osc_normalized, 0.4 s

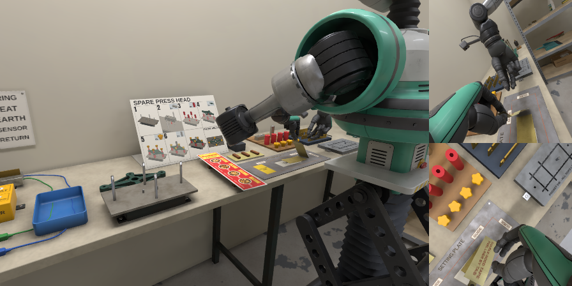R 413 -296 116, 0 76 -65, 1 -65 -76, 14, tips 15 32 124, 24 61 125, 6 61 126, -10 40 66, -21 40 59. L 418 -199 117, 1 -37 -93, -30 88 -36, 0, tips 15 -41 124, 18 -51 125, 6 -45 62, -10 -43 56, -22 -42 51. Base. Camera -266 705 424, 78 -54 -31, -56 -83 3

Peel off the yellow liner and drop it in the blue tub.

[0.000, 0.000, 0.000, 0.000, 0.000, 0.000, 0.71, 0.000, 0.000, 0.000, 0.000, 0.000, 0.000, 0.000, 0.000, 0.000, 0.000, 0.000, 0.000, 0.000, 0.000, 0.000, -0.003, 0.352, 0.339, 0.000, 0.000, 0.000, 0.99, 0.000, 0.000, 0.000, 0.000, 0.000, 0.000, 0.000, 0.000, 0.000, 0.000, 0.000, 0.000, 0.000, 0.000, 0.000, 0.000, 0.000, 0.000]
